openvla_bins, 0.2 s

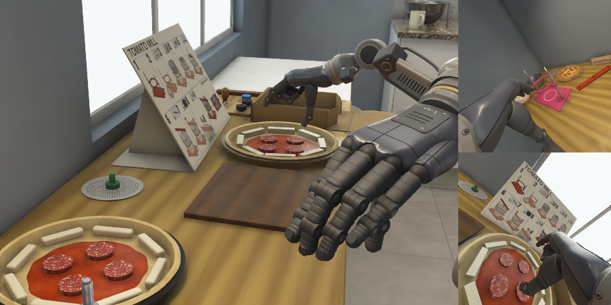R 135 -96 1318, -36 81 47, -88 -46 11, 59, tips 16 -2 123, 14 99 124, 6 44 74, -10 40 66, -21 39 59. L 98 74 487, -38 91 15, 68 17 71, 96, tips 15 12 123, 21 -106 124, 4 -106 125, -13 -107 122, -28 -104 102. Base. Camera 1322, 2 -94 -35

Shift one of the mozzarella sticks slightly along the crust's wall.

128 128 128 128 128 128 186 128 127 128 128 130 128 128 128 128 128 128 128 128 128 128 128 128 128 128 128 128 255 128 128 128 128 128 128 128 128 128 128 128 128 128 128 128 128 128 128
